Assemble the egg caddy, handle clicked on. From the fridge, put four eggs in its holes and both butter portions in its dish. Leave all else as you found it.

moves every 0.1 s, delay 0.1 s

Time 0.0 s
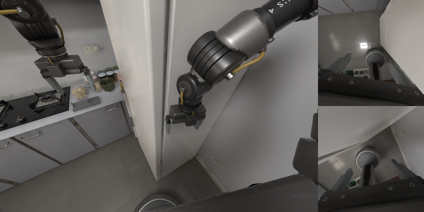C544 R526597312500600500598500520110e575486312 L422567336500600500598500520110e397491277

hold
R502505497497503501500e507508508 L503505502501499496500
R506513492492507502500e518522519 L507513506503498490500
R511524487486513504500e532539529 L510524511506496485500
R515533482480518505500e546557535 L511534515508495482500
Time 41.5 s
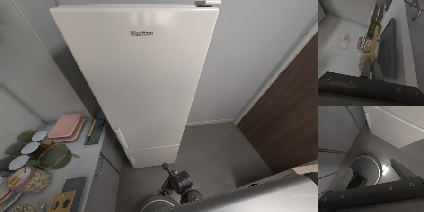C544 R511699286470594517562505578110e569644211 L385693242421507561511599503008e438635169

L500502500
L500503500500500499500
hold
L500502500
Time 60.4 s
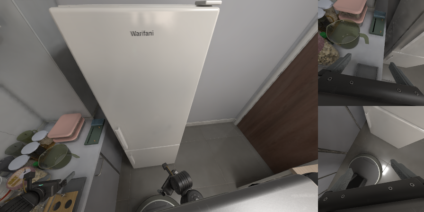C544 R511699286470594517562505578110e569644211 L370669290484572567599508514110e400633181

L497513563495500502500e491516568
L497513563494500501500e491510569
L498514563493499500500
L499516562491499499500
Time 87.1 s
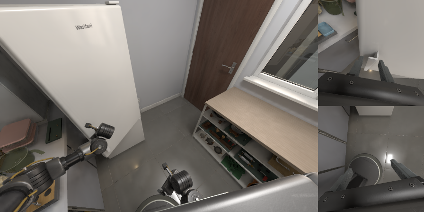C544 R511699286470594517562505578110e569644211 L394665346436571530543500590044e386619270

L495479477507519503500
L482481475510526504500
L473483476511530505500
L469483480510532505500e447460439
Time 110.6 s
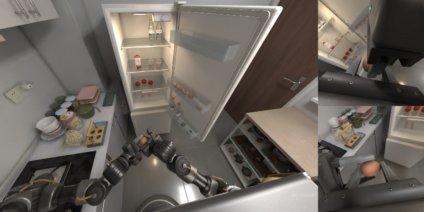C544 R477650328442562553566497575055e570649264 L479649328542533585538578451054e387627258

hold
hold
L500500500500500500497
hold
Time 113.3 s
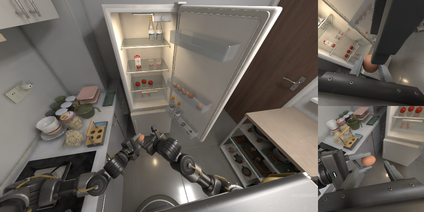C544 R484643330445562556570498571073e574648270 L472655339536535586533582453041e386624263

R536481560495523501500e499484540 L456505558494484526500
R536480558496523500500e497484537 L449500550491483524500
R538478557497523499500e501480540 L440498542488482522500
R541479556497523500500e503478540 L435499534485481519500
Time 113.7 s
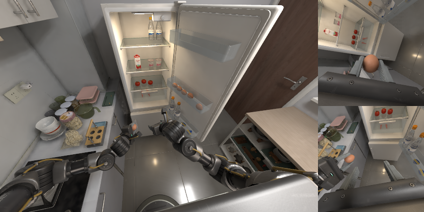C544 R498635351463565566589502546073e576641287 L454658361503549587512586451041e389618274

R544482555497523500500e506476538 L434503525482482515500
R546483553497523499500 L433507517479483512500
R547484550497523499500 L432512507476484508500
R548485548498523499500 L431518498473486504500
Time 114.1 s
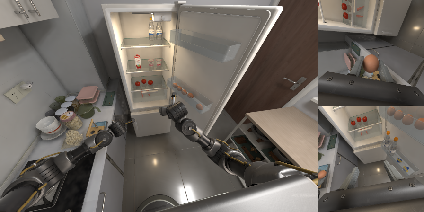C544 R515628374486569571599503516073e578633302 L427659372470565569508574434041e394621275

R550487548498524499500 L432525489471488500500
R553490548498524499500 L436531483470491496500
R553494547498524499500 L443535480470496492500
R554497547499524499500 L448537478471501488500
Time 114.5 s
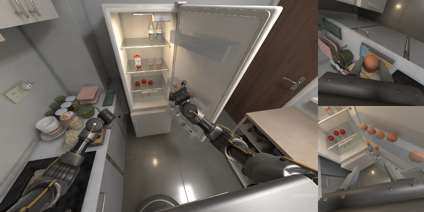C544 R535622394511571569598502483073e581622315 L400669369461586533521543412041e405627276

R555500546500525499500 L457534478474504485500
R553504545500525499500 L469526483481505486500
R548506540500522500500 L482516489488505491500
R538506532500517500500 L491507495495503496500
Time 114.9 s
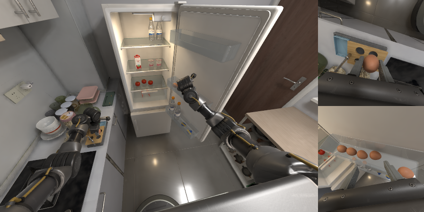C544 R557622413534572561587501450073e582611324 L383682360479598501521505402041e406618285

R524505519500511500500
R511502508
R502501501
hold
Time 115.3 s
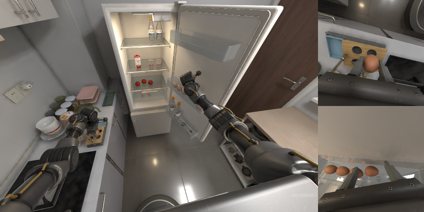C544 R568624423544572553576501435073e579604328 L381684359483598497519500402041e404615287

hold
hold
hold
R500503501499504503497 L499503499
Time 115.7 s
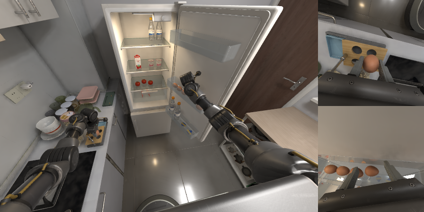C544 R568624423544572553576501436073e579605328 L381684359483598497519500402041e404615288

R501507501497509507500 L498507498
R500511502495516512500 L496512498
R500514503493521515497 L495515500
R499515504492524518500 L496516500
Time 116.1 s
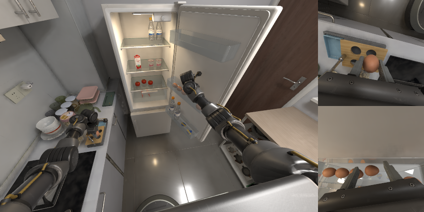C544 R568627424543578545568505427070e573603330 L380687358483598497519500402041e404615288

R499516503492523518496 L498514500
R499515502493519515500 L501511500
R499515500495514511500 L501509500500500500500
R499514499497508506500 L501506500
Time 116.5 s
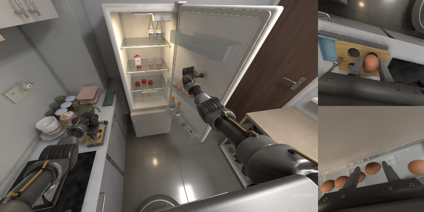C544 R568634425534591523541508409062e560589336 L379693358483598497519500402041e404613290

R499514499 L500504500
R500513500
R500514500
R500511500
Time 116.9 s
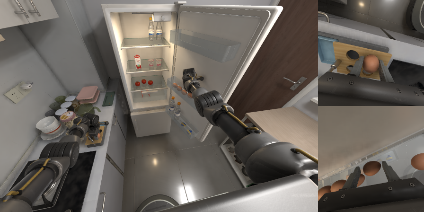C544 R568640425531593518534507406062e557584338 L379695358483598497519500402041e405611291

R499507500
R500504500
hold
hold
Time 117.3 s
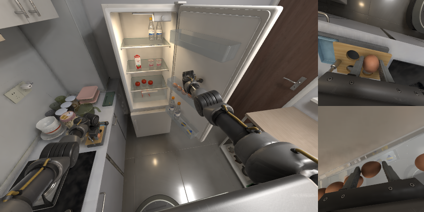C544 R568643425531593519534508406062e556583338 L379695358483598497519500402041e405611291

hold
R500500500500500500497 L500500500500500500512
hold
R500499500500500500497
hold
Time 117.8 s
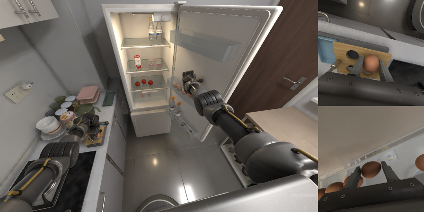C544 R568643425531593519534508406059e556583338 L379695358483598497519500402042e405611291

R500499499500500500497
R500500499
R500500500500500500497
R500500500
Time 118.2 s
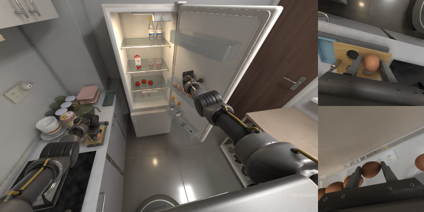C544 R568643425531593519534508406055e556584338 L379695358483598497519500402053e405611291

R500497500 L501496500
R500491500 L501489500
R500483500 L506481500501499500500
R500475499501500499500 L513472502503498500500
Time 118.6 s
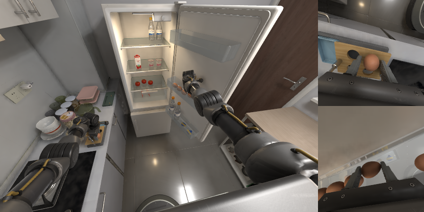C544 R568642425531593519534508406055e556583338 L379693358483598497519500402053e405612290

R500468499505500493500 L526471504510497499500
R498464498511500483500 L540473509521495499500
R486465496514495480500 L551480511528495499500
R469469491514485485500 L557483512532498498500
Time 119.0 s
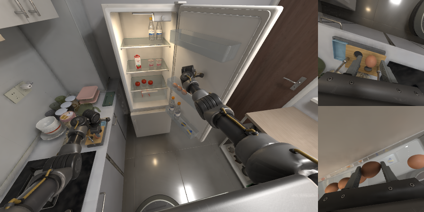C544 R568630425540588525534511407055e559588337 L389682360483598510523514404053e408624280

R454477485511476492500 L559487511533502496500
R446486478508471496500 L560489507533505494500e497526450
R444493472506470497500 L560490502531508492500e493520452
R443499467505469496500 L560490497530511491500e494517453
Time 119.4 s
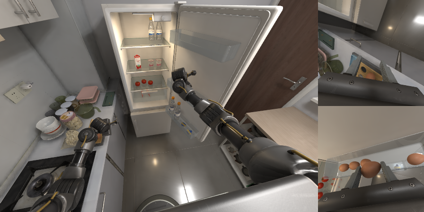C544 R551620419541576551561519423055e568600332 L411677365487585552524553419053e411638262

R446504463505468496500 L559490491529513489500
R448509459505469496500 L558488485529515488500
R450513455504469496500 L555486477527516486500
R452515453504470496500 L552484471525517485500
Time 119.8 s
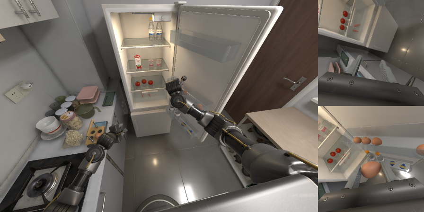C544 R530621404518570569588520458055e574612324 L435673363508558581522578442053e411644243

R454516452503471496500 L548484467523518483500
R456519451503472496500 L544483462522519482500
R457520449503472496500 L540481457520520480500
R460521447504473496500 L535479453517521479500
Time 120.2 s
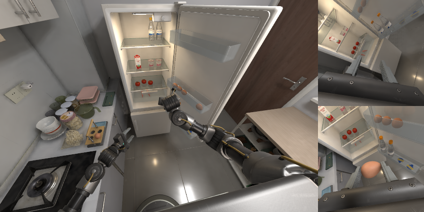C544 R511628385492566575599515497055e575624313 L454666350538525589529588463053e410647228

R462521446504474496500 L529477450515521478500
R464522445503475496500 L524476448513521477500
R464523444503475496500 L518478452510519479500
R466523443504476496500 L512482462507516483500
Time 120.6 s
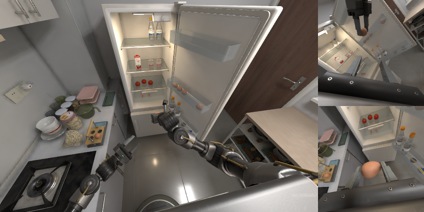C544 R496636363469564570594509534055e574637297 L467657331563492577546584471053e406645218

R467522442505476496500 L507488475505511489500
R470521443505477496500e505513468 L503494489503505494500
R474519448504480496500e507507480
R480515459503485497500e508502492
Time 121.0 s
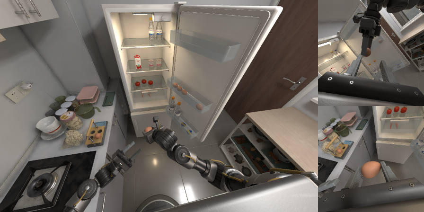C544 R483645340450562561578500563055e574645280 L471651320572475565555577469053e404644216

R487509473502490498500e505501496
R494505487
hold
hold
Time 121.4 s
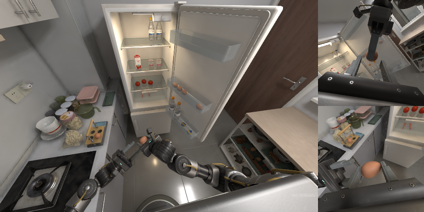C544 R477649328444562555567495574055e577645279 L471651320571475565556577469053e404644216

hold
L504499502499500501500
L508498505
L512495509499501501500
L515495511499501501500
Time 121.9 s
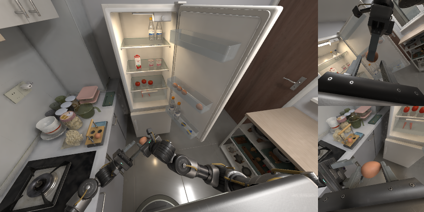C544 R477650328444562555567495574055e577645279 L472651321572476565555577469053e404645217

L516494513
L515495512
L511496509
L507498506
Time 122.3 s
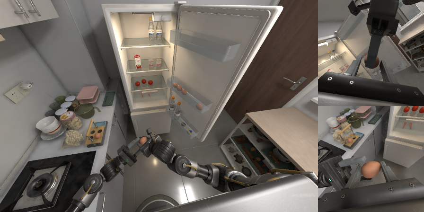C544 R477650328444562555567496574055e577645279 L478649326572477565554578467053e407646222

L503499503
hold
hold
hold
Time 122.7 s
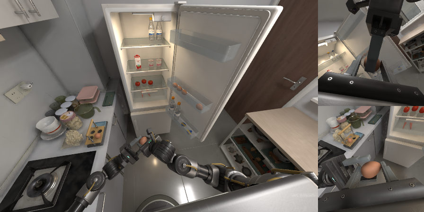C544 R477650328444562555567495574055e577645279 L480648328572477565554578467053e409646223

L500500500500500500497
hold
L500500500500500500497
L500500500500500500497
hold
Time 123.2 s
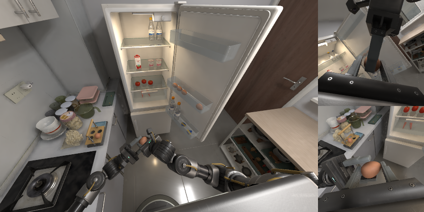C544 R477650328444562555567495574055e577645279 L480648328572477565554578467047e409646224

L501500500500500500497
hold
L500499500500500500497
hold
